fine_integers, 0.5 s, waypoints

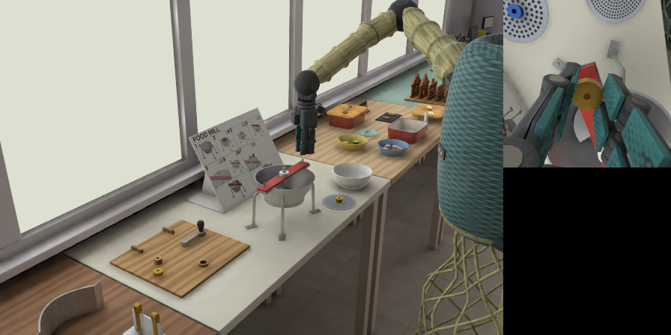R 541 -432 231, 0 1 -100, -40 92 1, 25. Base. Camera 590 1313 916, 7 -91 -40, -100 -7 -2
54148,-43216,23056,-6339,30710,127,2539,0,0,0

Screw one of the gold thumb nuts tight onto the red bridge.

54606,-43118,22177,-6328,30746,82,1384,10,0,-4
